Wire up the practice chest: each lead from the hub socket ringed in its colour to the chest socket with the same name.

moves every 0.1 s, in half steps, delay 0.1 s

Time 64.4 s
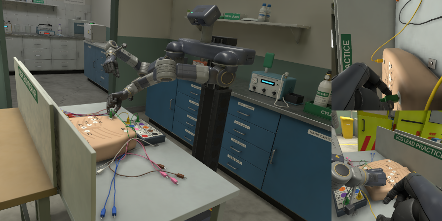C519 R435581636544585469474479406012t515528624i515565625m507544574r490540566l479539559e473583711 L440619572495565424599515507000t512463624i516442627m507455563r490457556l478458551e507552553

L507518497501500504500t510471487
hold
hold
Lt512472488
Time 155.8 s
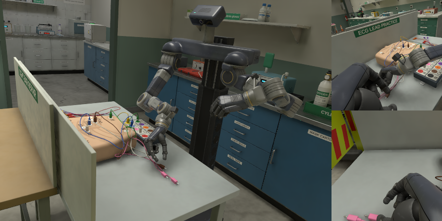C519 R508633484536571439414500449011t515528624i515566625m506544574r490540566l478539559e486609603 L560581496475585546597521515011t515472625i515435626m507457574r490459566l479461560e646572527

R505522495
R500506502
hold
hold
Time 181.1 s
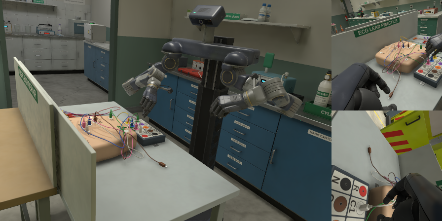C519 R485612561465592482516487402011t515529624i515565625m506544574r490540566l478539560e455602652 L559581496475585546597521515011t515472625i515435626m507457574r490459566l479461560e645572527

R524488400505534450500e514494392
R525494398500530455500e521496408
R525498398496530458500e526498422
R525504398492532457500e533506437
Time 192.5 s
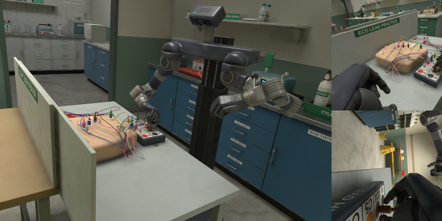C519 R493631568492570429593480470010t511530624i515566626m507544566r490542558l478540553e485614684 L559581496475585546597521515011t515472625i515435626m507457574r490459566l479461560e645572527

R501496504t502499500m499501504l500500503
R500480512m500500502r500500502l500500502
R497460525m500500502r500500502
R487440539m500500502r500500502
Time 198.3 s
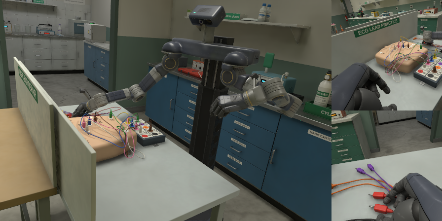C519 R378642610432571483477500597010t515529624i515565626m507544574r490540566l479539560e465611654 L559581496475585546597521515011t515472625i515435626m507457574r490459566l479461560e646572527

Rt500504500i501493500
Rt500504500i501494500
Rt499500500i500497499
Rt500511497i502487496m500500499r500500499l500500499
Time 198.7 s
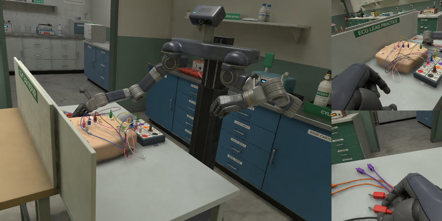C519 R377642610432571483477500597003t515533625i516558627m507544574r490540566l479539560e465611654 L559581496475585546597521515011t515472625i515435626m507457574r490459566l479461560e646572527

Rt502521493i504478491m500500497r500500497l500500497
Rt502528489i505472487
R500502502m500500497r500500497l500500497
Rm500500497r500500497
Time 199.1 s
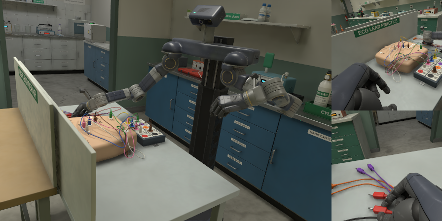C519 R377642610432571483477501597001t515534625i516556626m507544571r490540564l479540557e465611654 L559581496475585546597521515011t515472625i515435626m507457574r490459566l479461560e646572527

Rt503527489m500500497r500500497l500500498
Rm500500497r500500497l500501498
hold
Rm500500497r500501497l500501498
hold
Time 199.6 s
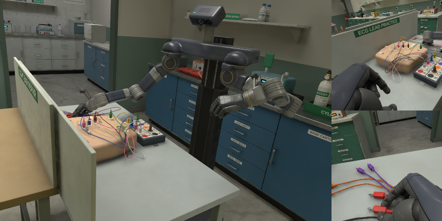C519 R377642610432571483477501597001t515534624i517556626m507544567r490540559l479541554e465611654 L559581496475585546597521515011t515472625i515435626m507457574r490459566l479461560e646572527

R509492502m500500497l500501498
R523476504m500501498r499501498l500501498
R542456506
R562440507
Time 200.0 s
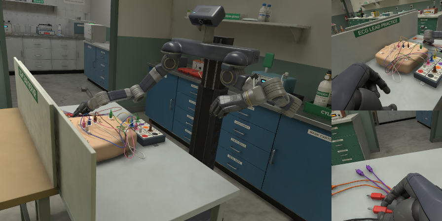C519 R381639610432571483477501597001t515534624i517556626m507545563r490541557l478542551e466612655 L559581496475585546597521515011t515472625i515435626m507457574r490459566l479461560e646572527

R577432510501492496500m500500499r500502499e520510529
R584430513506476487500e522508541
R579434511510458480500e519504547
R569440507513444473500e509492549
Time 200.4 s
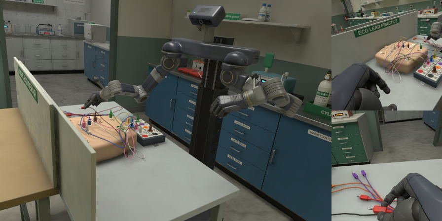C519 R400623612442577475460500592001t515534624i517556626m507545562r490543555l478542551e472615664 L559581496475585546597521515011t515472625i515435626m507457574r490459566l479461560e646572527

R556444504519434470500e492478546
R546448497525430471500e474466537
R539452491528432474500e460458528
R532452486530432478500e453448519
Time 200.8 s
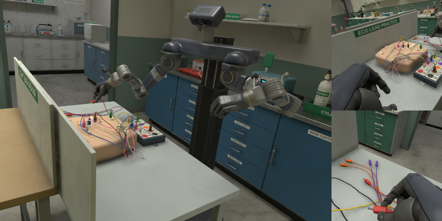C519 R411613611471590468425500566001t515534624i517556626m507545562r490543555l478542551e470611671 L559581496475585546597521515011t515472625i515435626m507457574r490459566l479461560e646572527

R529454482533432482500e449442512
R528458476534432485500e450440503
R529462472537432491500e453440497
R531464468538432495500e453436490
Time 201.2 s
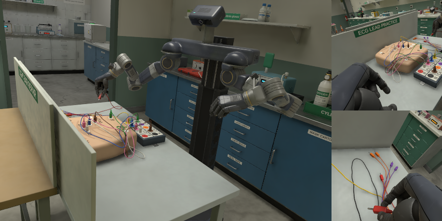C519 R419603606498599488401499514001t515534624i517556626m507545562r490543555l478542551e457595674 L559581496475585546597521515011t515472625i515435626m507457574r490459566l479461560e646572527

R537466460537432501500e449414499
R547470457536432506500e448386506
R557476455534432510500e456386494
R564480449533434514500e464416472
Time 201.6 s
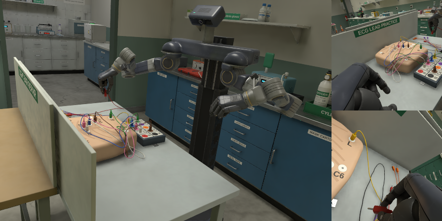C519 R427597599495599512405499469001t515534624i517556626m507545562r490543555l478542551e448579673 L559581496475585546597521515011t515472625i515435626m507457574r490459566l479461560e646572527

R569486444530436517500e472446448
R574490441526438520500e476458435
R580492440522440522500e480464424
R584496439519442523500e486466415
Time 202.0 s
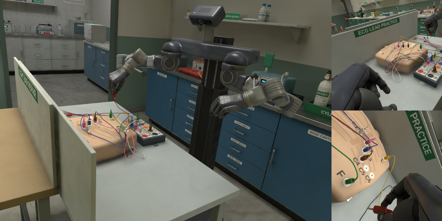C519 R442595586472592527431500427001t515534624i517556626m507545562r490543555l478542551e441564663 L559581496475585546597521515011t515472625i515435626m507457574r490459566l479461560e646572527

R586498437515446524500e491466408
R588502437513448526500
R590504436509450527500
R590508438507450525500
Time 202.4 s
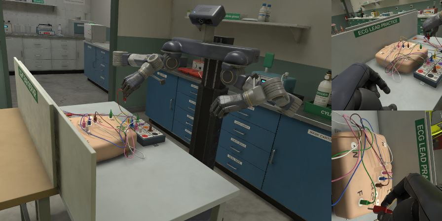C519 R459594571444581520466500406001t515534624i517556626m507545562r490543555l478542551e439557643 L559581496475585546597521515011t515472625i515435626m507457574r490459566l479461560e646572527

R590512436504456522500e527484393
R593516432501470516500e539492381
R587536433500484508500e551512383
R574570441e553538405
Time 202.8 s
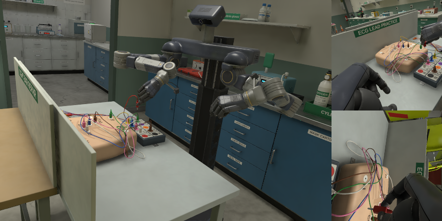C519 R479597556429571504494500400001t515534624i517556626m507545562r490543555l478542551e445554617 L559581496475585546597521515011t515472625i515435626m507457574r490459566l479461560e646572527

R553592459e545554435
R528596478e528550466
R511584494e516540487
R504564501
